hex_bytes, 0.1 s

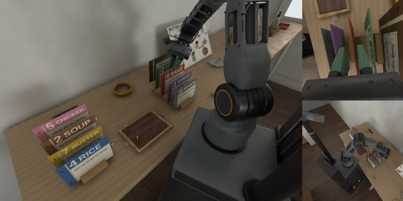R 108 393 689, -36 87 -34, -68 0 73, 22. Base. Camera 1445, 0 67 74, 100 1 0

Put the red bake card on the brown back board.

7CF7F584B800800800C30800800800
